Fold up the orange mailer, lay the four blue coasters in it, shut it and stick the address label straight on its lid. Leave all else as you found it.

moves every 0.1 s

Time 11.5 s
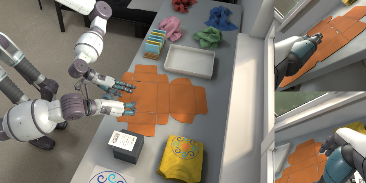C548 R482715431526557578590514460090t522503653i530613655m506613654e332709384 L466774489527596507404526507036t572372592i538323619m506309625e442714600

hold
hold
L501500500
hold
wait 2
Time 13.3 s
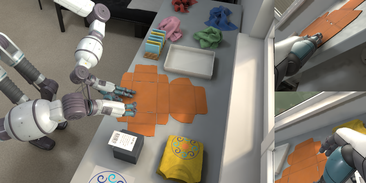C548 R484716431526555579588521457090t522503653i530613655m506613654e334709384 L466785489529596506404528508037t572372592i538321618m507309624e439718600

R521512503509509514500 L489509517500504502500m501501499
R521511502509508514500 L485507523500506503500m499503502e498495527
R521510503509508513500 L482506526501506503500m499502500e498493530
R520511503509509513500 L482505527501505504500m498503502e497492530
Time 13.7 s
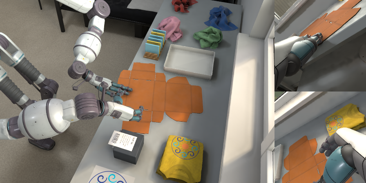C548 R492721432525548584576544452090t522503653i530613655m506613654e345711388 L460786498530595504406529516038t572372592i538320616m507307622e438716609

R520511502509509513500 L483505526500505504500i499504504m498502500e496493531
R520511502508509513500 L483504526500506504500i499506506m499502500e495492531
R519512503508509514500 L483504526501506503500i499506507m499504503e494491530
R520510503509509514500 L483503526501506503500i499506507e494490529
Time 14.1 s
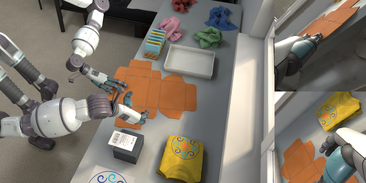C548 R501725433527542587559564451090t522503653i530613655m506613654e355711392 L453786508530595501408529525038t572372592i538320616m506309621e436713621

R519511503509509513500 L483504526501505503500m500504505e494490529
R518511503508508512500 L484504524501505503500i498506508
R512506502505505508500 L489504516m500504505
Li498508509m500504506
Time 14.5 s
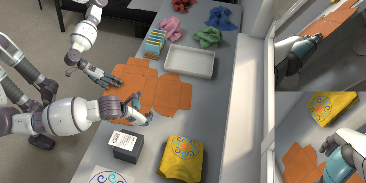C548 R507728434529537588544577453090t522503653i530613655m506613654e365710397 L448786515530595499409529530037t572372592i538320617m506309622e434710631

L498504502501500504500
Li499509509m500504506
Li499508509m501504506
Li500508509m501503504
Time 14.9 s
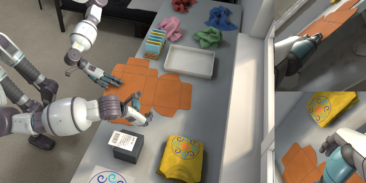C548 R507728434530537588544576453090t522503653i530613655m506613654e365710397 L448786515530595499409529530037t572372592i537322618m506309624e434710632

R501501500 L499506502m501505506
Lm501505506
R502502500 Li499508509
Li499509509m501505506
hold
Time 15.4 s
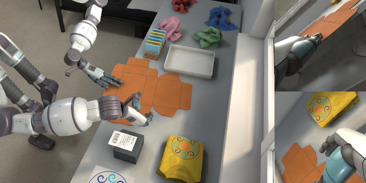C548 R507729434530537588544576453090t522503653i530613655m506613654e365710397 L448786515531595499409530530036t572372592i537322619m506310625e433710632

Li500509509
Lm501505506
L499507504502501504500
L499507507502503504500
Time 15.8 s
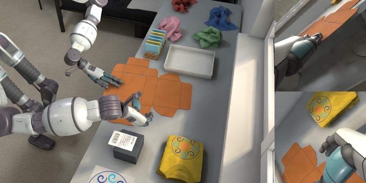C548 R507729434530537588544576453090t522503653i530613655m506613654e365710397 L449786516531595498410530531036t572372592i538323619m506310625e433710632

L499506510502505505500
R501500500 L498506511502506505500
L498507511502505505500m500505505
L499507511502505504500
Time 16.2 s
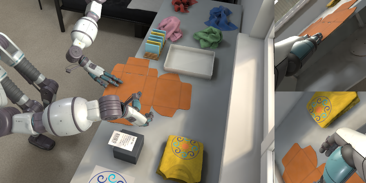C548 R507729434530537588544576453090t522503653i530613655m506613654e365710397 L448786519531595496413530539036t572372592i538323619m507310625e433706638

L499507509502504504500i498508509
L499506506m500506506
L499506503
hold
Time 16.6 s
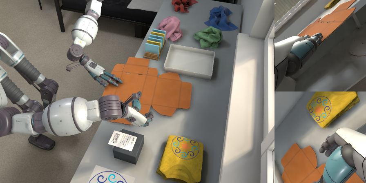C548 R507729434530537588544576453090t522503653i530613655m506613654e365710397 L449786520531595495414530542036t572372592i538323619m507310625e432704641

Lm499506507
hold
hold
R500500501
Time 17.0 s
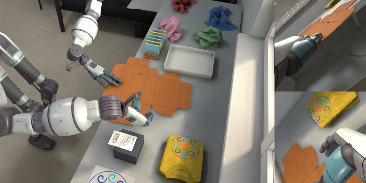C548 R507729434530537588544576453090t522503653i530613655m506613654e365710397 L449786520531595495414530542036t572372592i538323619m506310625e432704641

hold
Li498508509
hold
Li498508508
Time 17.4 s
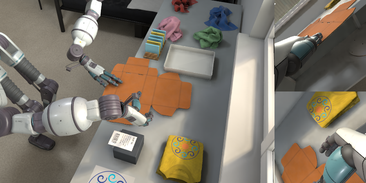C548 R507729434530537588544576453090t522503653i530613655m506613654e365710397 L449786520531595495414530542035t572372592i538323620m506310625e432704641

Li498507507m500507507
hold
Li498508507
R501500500 L500507505502501505500i498508508e504493502
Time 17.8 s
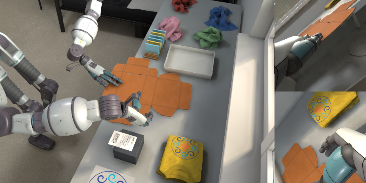C548 R507729434530537588544576453090t522503653i530613655m506613654e365710397 L449786520531595495414530542035t572372592i537323619m506311625e432704641

L500507508502503505500
L500507509502504504500i498508509m500507508
R500500500 L500507509502505504500i498508509
L501507508502505505500i498508508
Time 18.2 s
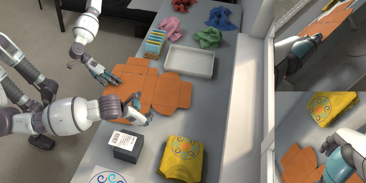C548 R507728434530537588544576453090t522503653i530613655m506613654e365710397 L449786522531595493418530548035t572372592i537323620m506310625e432701644

R501500499 L501506508502504505500m500507508
R501500500 L500506506i499507507
R501500500 Lm500507508
hold
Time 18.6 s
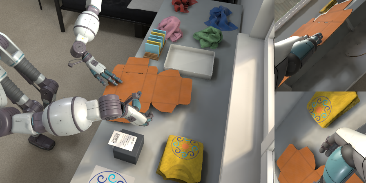C548 R507728434530537588544576453090t522503653i530613655m506613654e365710397 L449786523530595491419530551035t572372592i537324621m506310625e431699647

Li500506506
Li500505506m500507507
hold
L499507500503500504500i500505505
